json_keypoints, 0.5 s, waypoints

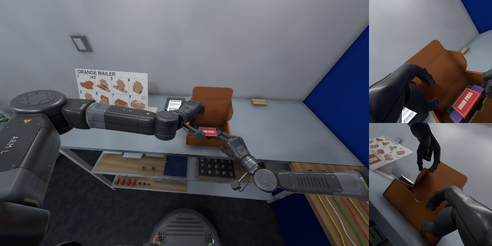R 418 -163 911, 66 32 -68, 61 30 74, 32, tips 15 24 124, 24 71 125, 6 70 125, -10 40 66, -21 39 60. L 487 -53 1018, 44 -29 -85, -73 43 -53, 32, tips 15 -23 124, 23 -70 125, 7 -72 126, -10 -40 66, -22 -39 59. Base. Head 1 45. Camera 84 2 1401, 69 1 -73, 2 -100 0
{"right": {"points": [338.5, -201.1, 992.4, 402.2, -170.5, 892.1, 433.7, -155.2, 930.1], "thumb": [15.1, 23.6, 124.1], "index": [23.5, 70.6, 125.1], "middle": [5.9, 70.1, 125.1], "ring": [-10.4, 40.0, 66.2], "little": [-21.4, 39.1, 59.9]}, "left": {"points": [434.4, -17.9, 1119.7, 467.9, -42.0, 1004.0, 506.4, -64.4, 1031.7], "thumb": [14.5, -23.5, 124.1], "index": [23.3, -69.6, 125.1], "middle": [6.6, -72.3, 125.7], "ring": [-9.7, -40.4, 66.1], "little": [-21.6, -39.1, 59.3]}, "base": [0.0, 0.0, 0.000], "head": [0.016, 0.785]}

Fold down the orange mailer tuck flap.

{"right": {"points": [340.1, -201.8, 981.1, 404.4, -170.6, 883.0, 427.8, -159.3, 908.8], "thumb": [15.2, 23.3, 124.4], "index": [22.3, 55.1, 121.2], "middle": [5.8, 60.1, 122.4], "ring": [-10.5, 40.0, 66.2], "little": [-20.7, 38.8, 59.6]}, "left": {"points": [493.9, -64.0, 1222.9, 498.9, -69.8, 1100.4, 545.8, -85.9, 1113.9], "thumb": [14.7, -23.6, 124.1], "index": [23.9, -69.3, 125.5], "middle": [6.6, -69.6, 125.0], "ring": [-9.7, -40.4, 65.9], "little": [-21.4, -39.2, 59.3]}, "base": [-0.1, 0.0, 0.000]}
